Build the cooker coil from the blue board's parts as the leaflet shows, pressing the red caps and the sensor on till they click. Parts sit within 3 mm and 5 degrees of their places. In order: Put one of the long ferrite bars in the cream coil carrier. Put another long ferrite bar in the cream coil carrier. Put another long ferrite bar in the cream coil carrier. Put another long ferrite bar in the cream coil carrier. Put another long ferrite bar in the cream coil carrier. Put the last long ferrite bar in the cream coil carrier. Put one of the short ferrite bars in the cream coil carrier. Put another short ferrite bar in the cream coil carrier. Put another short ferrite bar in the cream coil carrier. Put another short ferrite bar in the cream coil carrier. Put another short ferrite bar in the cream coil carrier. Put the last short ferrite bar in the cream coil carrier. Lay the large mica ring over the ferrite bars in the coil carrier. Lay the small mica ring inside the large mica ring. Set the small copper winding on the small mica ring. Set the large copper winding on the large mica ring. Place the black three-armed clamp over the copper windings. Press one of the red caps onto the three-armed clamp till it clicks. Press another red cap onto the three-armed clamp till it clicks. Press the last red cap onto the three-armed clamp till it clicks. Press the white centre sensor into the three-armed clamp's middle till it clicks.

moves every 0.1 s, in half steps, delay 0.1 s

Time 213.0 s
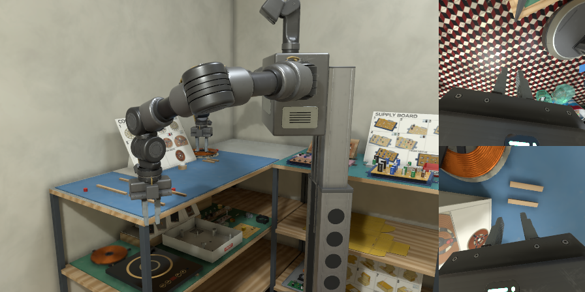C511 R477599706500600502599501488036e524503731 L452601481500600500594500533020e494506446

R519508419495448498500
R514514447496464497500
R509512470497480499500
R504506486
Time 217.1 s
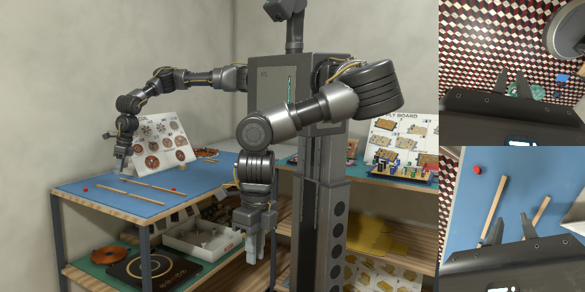C511 R385600606474596496485500599036e438504648 L519601430500600500565500576020e573506421

R388508448495442519500
R420520460495462512500
R453532478497482506500
R478530489497494504500
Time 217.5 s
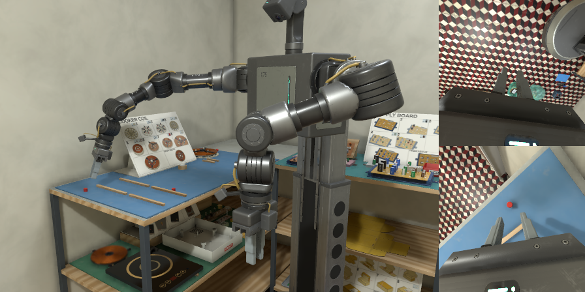C511 R366603596468593483453500588036e436510635 L519601430500600500564500576020e573506421

R491518496499498503500
R497508499
hold
hold
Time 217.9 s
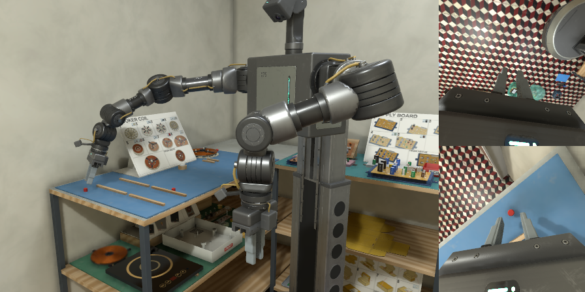C511 R364607595468593482451500587036e436513633 L519601430500600500564500576020e573506421

hold
R489512492
R482524487
R486530487
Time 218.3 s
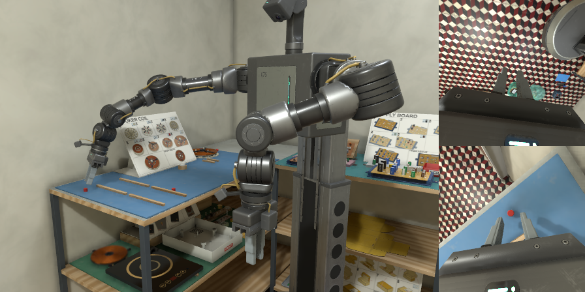C511 R363607595467593482451500587036e437514631 L519601430500600500564500576020e573506421

R494526494
R500520500
R501514502
R501508502
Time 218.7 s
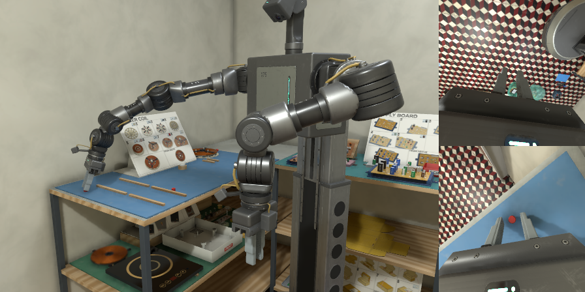C511 R361613593467593482451500587036e437520625 L519601430500600500564500576020e573506421

R500504500500500500471
hold
hold
R501500502
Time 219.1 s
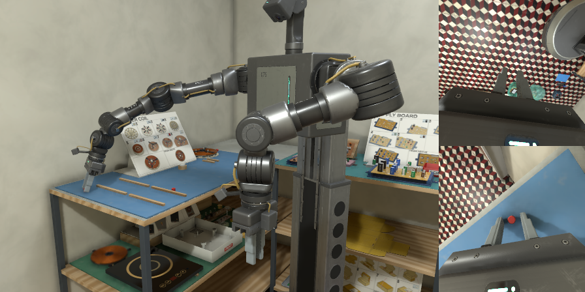C511 R361614593467593482451500587025e437521625 L519601430500600500564500576020e573506421

hold
hold
R500496500
R506480503
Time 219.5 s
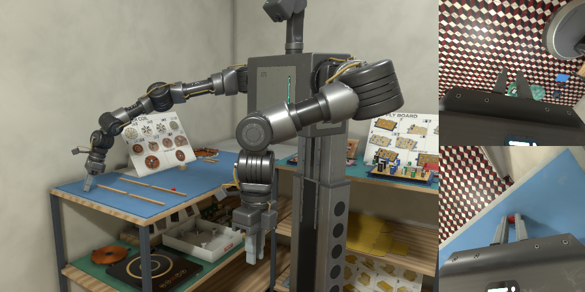C511 R361614594467593482451500587015e437521625 L519601430500600500564500576020e573506421

R517460511500502500500
R541438528502512495500
R566428544503522489500
R590438562506534483500
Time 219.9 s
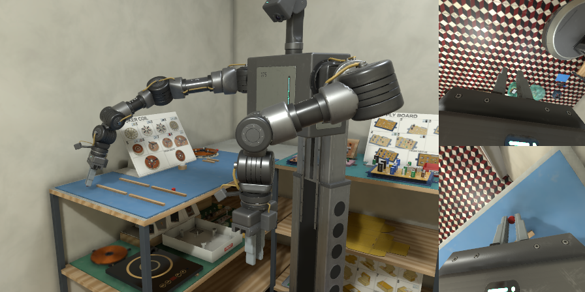C511 R367605597468593484456500590015e437509639 L519601430500600500564500576020e573506421

R607458573508542477500e513448584
R613472579507546476500e518460577 Le500498500
R615476580506550474500
R615478580503550473500
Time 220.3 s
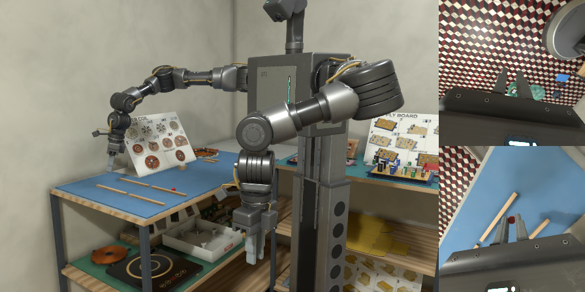C511 R388596612479598496484500599015e441500656 L519601430500600500564500576020e573506421

R615478578502548474500
R606480571498542476500
R593482560498534480500
R571486545498524485500
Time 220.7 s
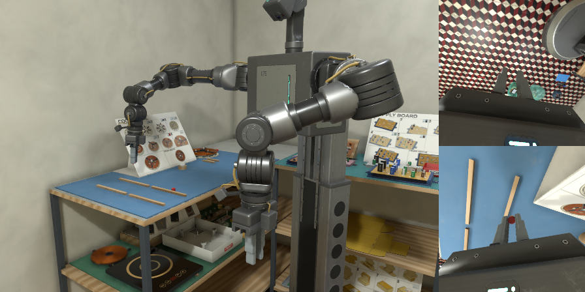C511 R410592627494600500515501599015e448499673 L519601430500600500565500576020e573506421

R546490529500516491500
R522496515
hold
R502500499501500497500
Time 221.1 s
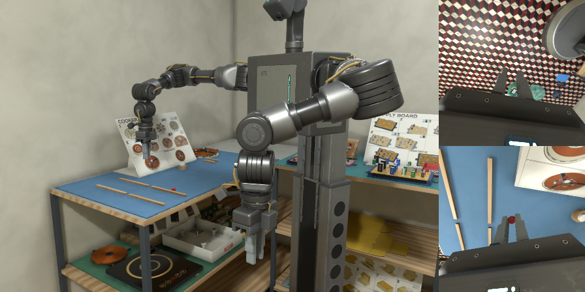C511 R418590632499600500525500597015e451499678 L519601430500600500564500576020e573506421

hold
hold
R501500502 B500500497
B500500487
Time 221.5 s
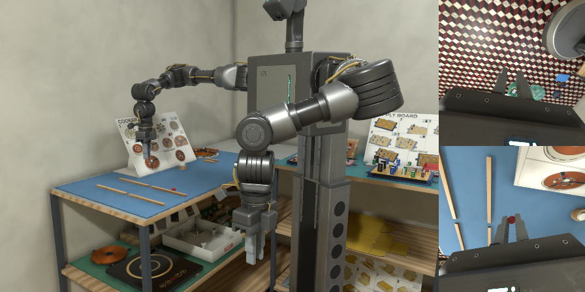C511 R418590632500600500525500597015e451499677 L519601430500600500564500576020e573506421

B500500472
R500500504 L497500504 B500500457
R498502505498500501500 L496498505 B500500445
R498502505 B500500436
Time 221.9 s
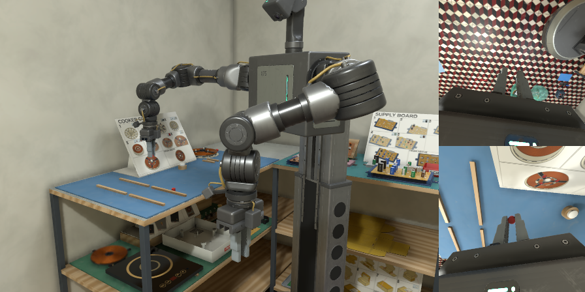C511 R423590643500600501532499595015e458499687 L508602435500600500570500571020e562506422

R502500503 B500500431
R503498501 L500500500 B500500427
B500500428
B500500430
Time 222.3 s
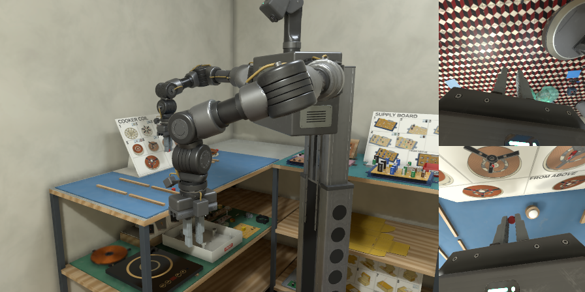C511 R442590678500600500553500585015e491499714 L476601455500600500585500553020e521506432

B500500436
B500500446
L502500499 B500500458
R500498496 L503500496 B500500471
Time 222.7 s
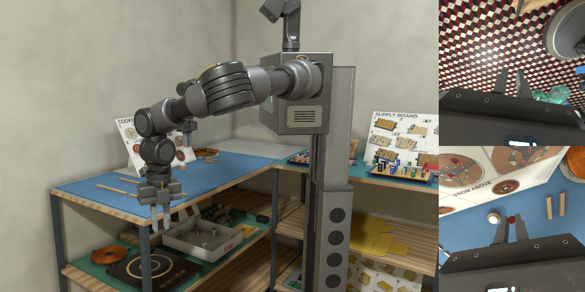C511 R462590701500600500567501574015e515499727 L456601476500600500593500537020e497506444

B500500486
R497500495 L502500495
hold
hold
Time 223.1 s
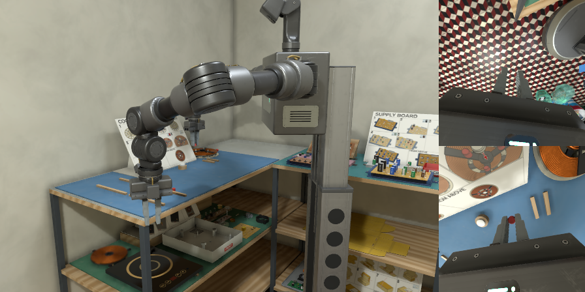C511 R467590705500600500570500571015e518499729 L452601481500600500594500534020e494506446

hold
L501500502
hold
R500498500
